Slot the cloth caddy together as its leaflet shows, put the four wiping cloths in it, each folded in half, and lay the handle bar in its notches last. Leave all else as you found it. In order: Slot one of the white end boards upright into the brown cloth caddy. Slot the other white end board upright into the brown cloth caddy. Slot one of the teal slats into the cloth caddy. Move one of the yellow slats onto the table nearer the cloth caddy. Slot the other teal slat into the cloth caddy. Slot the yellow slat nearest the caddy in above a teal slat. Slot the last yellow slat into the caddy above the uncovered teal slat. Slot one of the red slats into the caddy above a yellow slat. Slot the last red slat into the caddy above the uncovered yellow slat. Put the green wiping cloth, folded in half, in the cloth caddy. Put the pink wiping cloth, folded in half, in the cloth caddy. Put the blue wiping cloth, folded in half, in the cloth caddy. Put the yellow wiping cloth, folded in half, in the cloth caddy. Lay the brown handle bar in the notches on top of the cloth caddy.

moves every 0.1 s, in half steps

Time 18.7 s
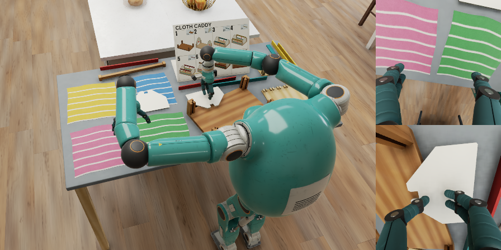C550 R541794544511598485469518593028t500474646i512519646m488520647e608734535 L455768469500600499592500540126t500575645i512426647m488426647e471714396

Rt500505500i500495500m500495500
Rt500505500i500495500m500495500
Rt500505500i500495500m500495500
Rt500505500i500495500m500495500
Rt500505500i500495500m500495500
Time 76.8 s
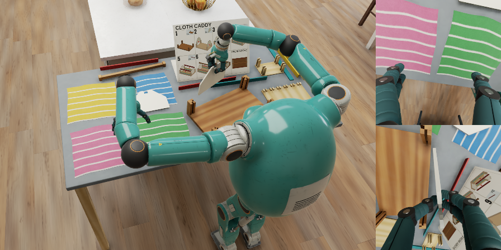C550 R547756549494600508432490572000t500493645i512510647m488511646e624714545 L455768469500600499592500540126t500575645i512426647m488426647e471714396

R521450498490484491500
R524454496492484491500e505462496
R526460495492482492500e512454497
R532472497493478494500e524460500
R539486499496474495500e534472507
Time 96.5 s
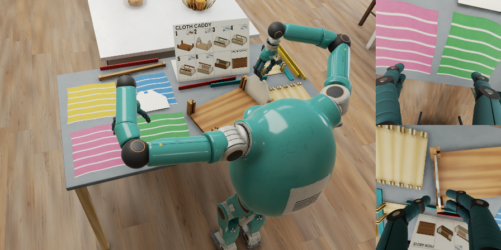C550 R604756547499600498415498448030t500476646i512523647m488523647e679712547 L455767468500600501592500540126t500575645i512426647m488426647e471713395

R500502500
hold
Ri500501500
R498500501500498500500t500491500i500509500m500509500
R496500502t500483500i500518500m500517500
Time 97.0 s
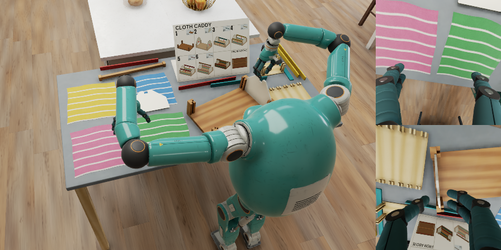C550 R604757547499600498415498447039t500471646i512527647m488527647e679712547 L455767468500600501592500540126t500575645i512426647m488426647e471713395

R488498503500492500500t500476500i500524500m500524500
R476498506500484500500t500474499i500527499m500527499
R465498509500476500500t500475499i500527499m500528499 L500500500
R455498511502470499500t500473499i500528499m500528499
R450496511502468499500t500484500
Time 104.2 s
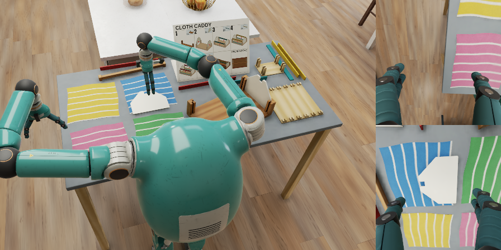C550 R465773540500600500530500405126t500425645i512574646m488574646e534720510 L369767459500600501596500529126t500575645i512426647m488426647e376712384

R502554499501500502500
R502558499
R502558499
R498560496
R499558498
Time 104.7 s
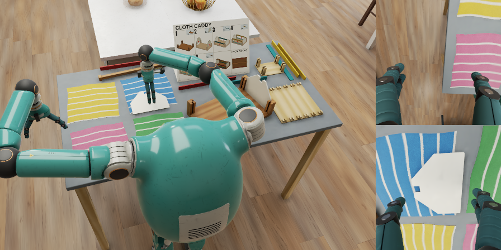C550 R466787539500600501530501405126t500425645i512574646m488574646e536729511 L369767459500600501596500529126t500575645i512426647m488426647e376712384

R501548497
R502536499
R500520500
R500508500
hold
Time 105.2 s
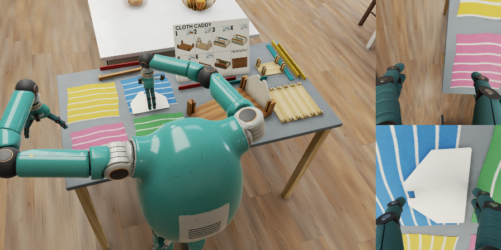C550 R466797539500600501530501405126t500425645i512574646m488574646e535734510 L369767459500600501596500529126t500575645i512426647m488426647e376712384

R500502500
hold
hold
hold
hold
R499500498
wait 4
R502502499
R502504499
R500506500
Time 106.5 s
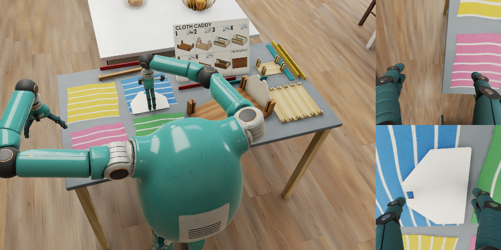C550 R466798539500600501530501405126t500425645i512574646m488574646e536734510 L369767459500600501596500529126t500575645i512426647m488426647e376712384

R498508501
R500510500
R499510498
R499510498498500501500
R500510500
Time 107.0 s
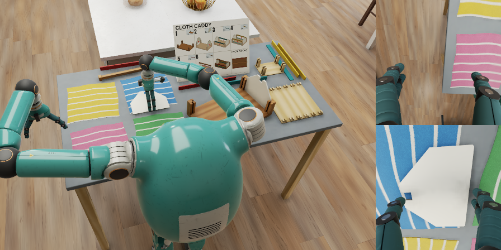C550 R466800538499600500530500405126t500425645i512574646m488574646e535735510 L369767459500600501596500529126t500575645i512426647m488426647e376712384

R500510500
R500508500
R500506500
R500506500
R500506500
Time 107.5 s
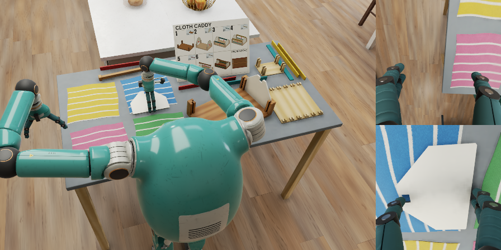C550 R466802539499600500530500405126t500425645i512574646m488574646e535737509 L369767459500600501596500529126t500575645i512426647m488426647e376712384

R500504500
R500504500
R500504500
R500504500
hold
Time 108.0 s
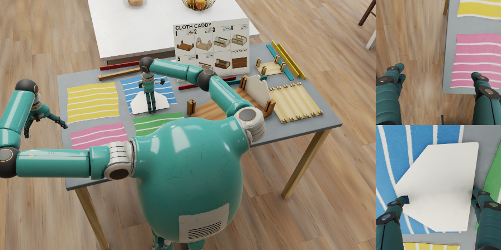C550 R466803539499600500530500405126t500425645i512574646m488574646e535737509 L369767459500600501596500529126t500575645i512426647m488426647e376712384

R500502500
hold
hold
hold
hold
Rt500504500
hold
Rt500504500
Rt500503500
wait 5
Rt500501500
hold
hold
Rt500502500
R499502498t500503501
Rt500504501
Rt500504501
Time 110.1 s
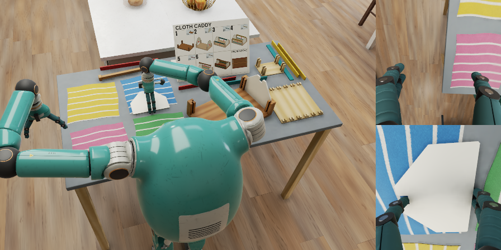C550 R465804538499600500530500405124t500433645i512574646m488575646e535737509 L369767459500600501596500529126t500575645i512426647m488426647e376712384

R498504501
Ri500499501
R500500500i500498501m500498501
R502496499i500496502m500497502
Ri500495502m500496502
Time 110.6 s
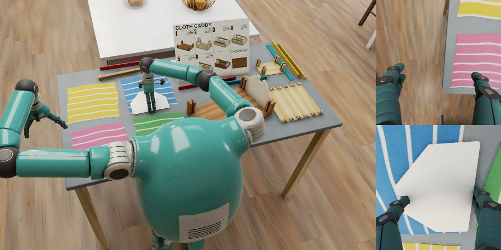C550 R465804538499600500530500405124t500433645i512575647m488575646e535737509 L369767459500600501596500529126t500575645i512426647m488426647e376713384

Ri500495502m500495502
Ri500497501m500498501
hold
Rt500499500i500501499m500500499
R500496500t500502501m500503498
Rt500504502
Rt500503502m500501499
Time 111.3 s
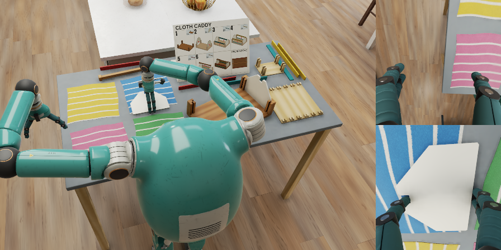C550 R466803539499600500530500405123t500435647i512574646m488576646e535737509 L369767459500600501596500529126t500575645i512426647m488426647e376712384

Rt500500501m500499500
Rt500499500m500498501
Rt500496499
Rt500494498
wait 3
R500502500t500499500
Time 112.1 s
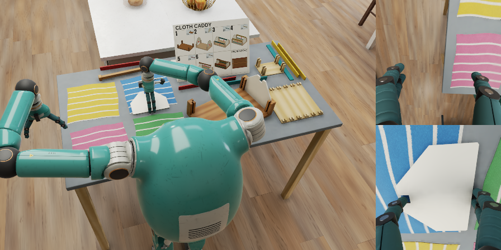C550 R466803538499600500530500405126t500429645i512574646m488574646e535737509 L369767459500600501596500529126t500575645i512426647m488426647e376712384

R500504500
hold
R500504500
hold
R500504500
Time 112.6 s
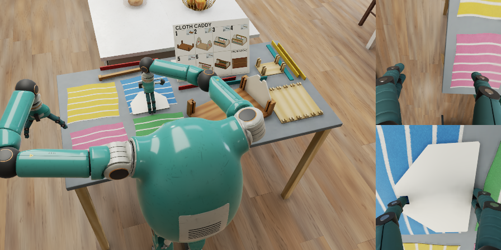C550 R466804538499600500530500405126t500428645i512575646m488574646e535738509 L369767459500600501596500529126t500575645i512426647m488426647e376712384

R501504502
Rm500499501
Ri500498501m500498501
Ri500497502
R500504500m500497501
Rm500496501
Ri500497501
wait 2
R501502502t500498499i500500499m500501500
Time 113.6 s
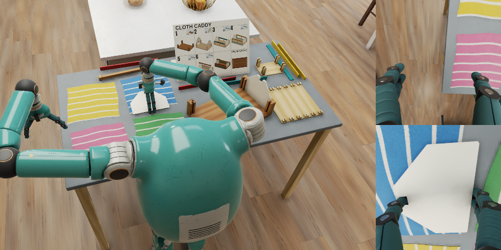C550 R466804538499600499530500405126t500427645i512574647m488574647e535738509 L369767459500600501596500529126t500575645i512426647m488426647e376713384

Rt500506502
Ri500501499
hold
Rt500505502i500498502m500498501
Ri500499501m500497501
Rt500505502m500496502
Rt500506502i500498501m500495502
Ri500497502
Rm500497501
Ri500496501m500499500
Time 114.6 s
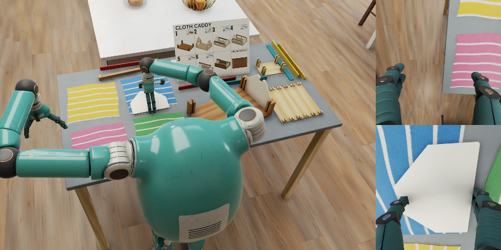C550 R466804539499600500530500405126t500431647i512575647m488574647e535738509 L369767459500600501596500529126t500575645i512426647m488426647e376712384

Ri500501499
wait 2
Ri500498500m500499500
Ri500497501
Ri500496501m500498501
Ri500495502
Rm500497502
Rm500496502
Ri500496502
hold
Ri500496502
hold
Rt500497498i500501500m500500499
Rt500498499i500501499m500501499
hold
Ri500502498
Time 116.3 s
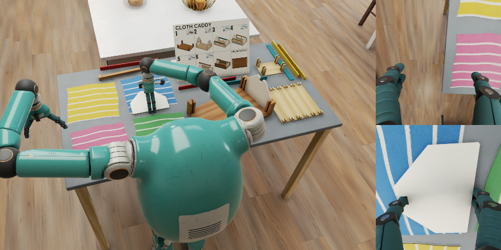C550 R466804538499600500530500405126t500430646i512574646m488574646e535738509 L369767459500600501596500529126t500575645i512426647m488426647e376713384

Ri500501499
hold
Ri500500501
Rm500500501
Ri500499501m500499501
Ri500498501
Ri500497501m500498501
Ri500497501
Ri500497501m500498500
R500504500t500502500i500497500m500497500
Rt500504500i500495500m500495500
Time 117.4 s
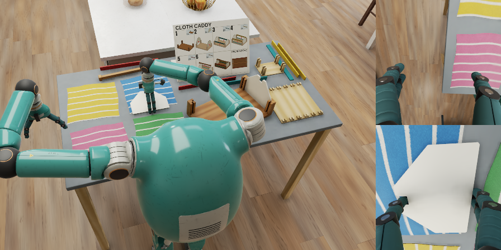C550 R466804538499600500530500405126t500429646i512574647m488573647e535738509 L369767459500600501596500529126t500575645i512426647m488426647e376712384

Rm500495500
Rt500502500m500495500
Rt500503501m500497501
Rt500508503i500493503m500494503
Rt500512503i500490503m500491503
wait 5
R500500500503500501500 L500494500
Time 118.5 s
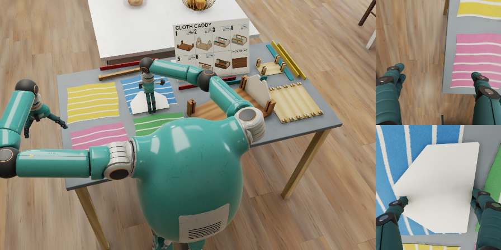C550 R466804538499600500530500405123t500431645i512571646m488571646e535738509 L369767459500600501596500529126t500575645i512426647m488426647e376712384

R500500500505500502500
R502498499510500502500
R501496497512500503500t500506502i500493502m500494502
R502496499512500503500
R500496500515500504500t500501501i500494502m500495502
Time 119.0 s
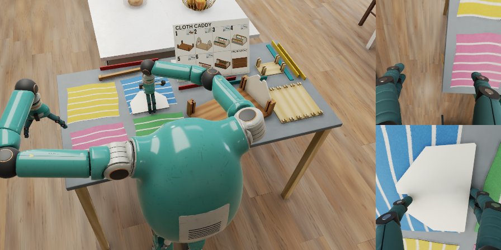C550 R466802538497600508530509405114t500438648i512569647m488569647e540737511 L369766458500600501596500529126t500575645i512426647m488426647e376712384

R502496499515500504500t500502500i500493502m500494502
R502496499515500504500t500504500i500492502m500493502
Ri500492502m500493502
Rt500502500m500492502
R500500500500500500500t500501500i500493501m500493501
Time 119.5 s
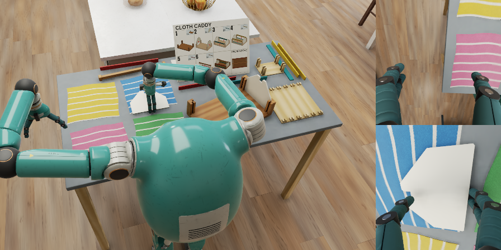C550 R466801537494599516530517406108t500442648i512567647m488568647e543737512 L369766458500600501596500529126t500575645i512426647m488426647e376712384

Rt500501500m500493501
R499500503
Rt500502499i500496500m500496500
Rt500503499i500496500m500496500
Ri500496500m500496500
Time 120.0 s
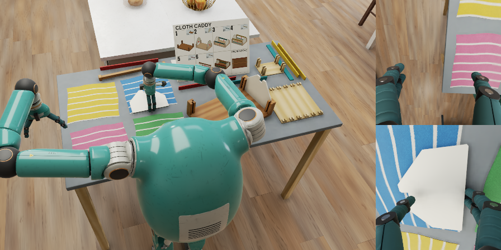C550 R466800537494599516530517406097t500445647i512559648m488560648e543737513 L369766459500600501596500529126t500575645i512426647m488426647e376712384

Rt500503500i500496500m500496500
Rt500503500i500495500m500496500
Rt500504500m500496500
Rt500504500i500496500m500496500
Rt500504500i500496500m500496500
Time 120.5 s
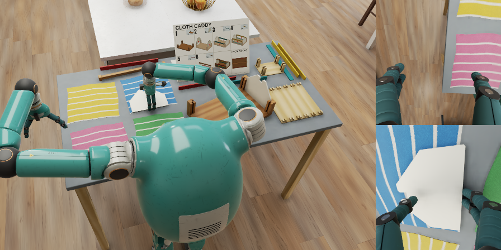C550 R466800537494599516530517406087t500450647i512554648m488555648e543737513 L369766459500600501596500529126t500575645i512426647m488426647e376712384

Rt500504500i500496500m500496500
Rt500504499i500496500m500496500
Rt500500499i500498499m500498499
Rt500499499i500498499m500498499
Rt500500499i500498499m500498499
Rt500503500i500497500m500496500
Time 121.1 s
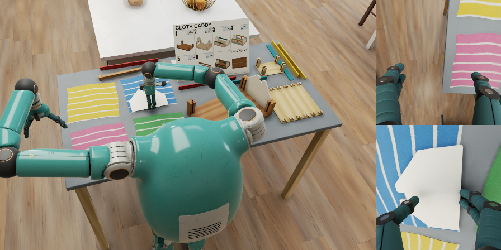C550 R466801537494599516530517406079t500453646i512549647m488549647e543737513 L369766459500600501596500529126t500575645i512426647m488426647e376712384

Rt500504500i500496500m500496500
Rt500505500i500495500m500495500
Rt500505500i500495500m500495500
Rt500506499i500494500m500494500
Rt500508499i500492500m500492500
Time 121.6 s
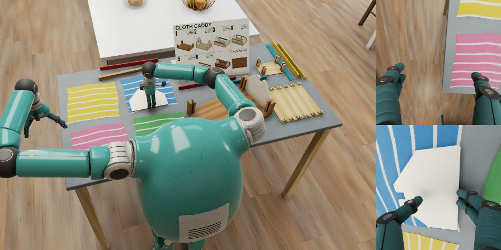C550 R466800537494599516530517406067t500460646i512543647m488544647e543737513 L369766459500600501596500529126t500575645i512426647m488426647e376712384

Rt500508499i500492499m500491499
Rt500508499i500491499m500491499
Rt500508499i500492499m500492499
Rt500506499i500493499m500493499
Rt500506500i500494500m500494500
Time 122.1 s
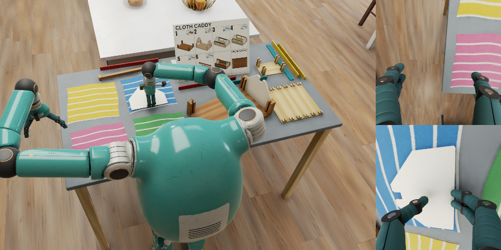C550 R466801537494599516530517406042t500472644i512531645m488532646e543737513 L369766459500600501596500529126t500575645i512426647m488426647e376712384

Rt500506500i500494500m500494500
Rt500506500i500494500m500494500
Rt500506499i500494499m500493499
Rt500505499i500494499m500493499
Rt500505499i500494499m500494499
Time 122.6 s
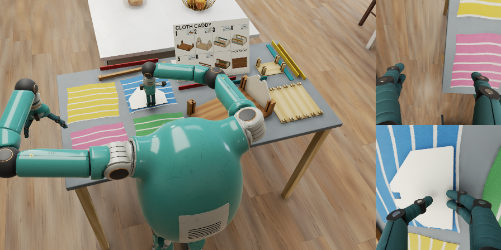C550 R466801537494599516530517406026t500480643i512523645m488523645e543737513 L369766459500600501596500529126t500575645i512426647m488426647e376712384

Rt500498502i500501502m500500501
Rt500500502i500499502m500498501
Rt500501502i500498502
Rt500503501i500496501m500497501
Rt500504501i500495500m500496501
Rt500505500i500494499m500496500
